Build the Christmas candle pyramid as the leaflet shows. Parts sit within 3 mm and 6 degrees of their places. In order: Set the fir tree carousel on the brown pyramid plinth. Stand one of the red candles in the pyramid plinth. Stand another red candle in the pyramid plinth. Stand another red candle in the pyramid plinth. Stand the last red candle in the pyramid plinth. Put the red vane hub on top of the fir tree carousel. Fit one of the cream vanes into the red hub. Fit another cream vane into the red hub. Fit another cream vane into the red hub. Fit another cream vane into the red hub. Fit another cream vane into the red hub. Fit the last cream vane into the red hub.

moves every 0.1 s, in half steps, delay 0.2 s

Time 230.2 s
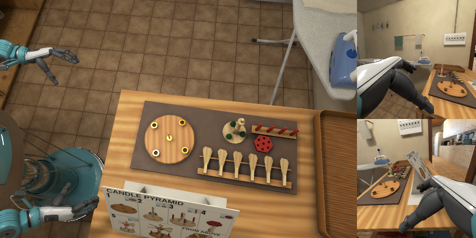C571 R409716259534566567590496458096t515488623i521606624m504606625e320700186 L387696368566557451425541448096t515512623i521394624m504394625e266688377

hold
B500502498
B500508495
B501515489
B501523484
B501531478
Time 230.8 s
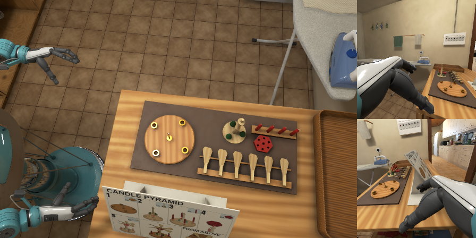C571 R409716260535566567590496457096t515488623i521606624m504606625e319700188 L388696369565558451425541448096t515512623i521394624m504394625e266688378

B502538473
B502544469
B503549466
B503554462
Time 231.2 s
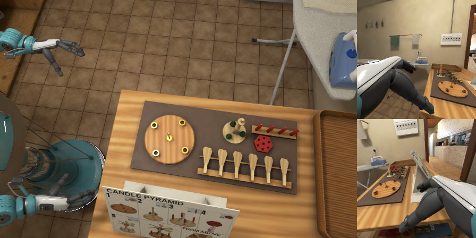C571 R406716266539566564587496451096t515488623i521606624m504606625e311700200 L391696377562557447422541453096t515512623i521394624m504394625e271688394

B504558458
B504562455
B504565454
B504568452
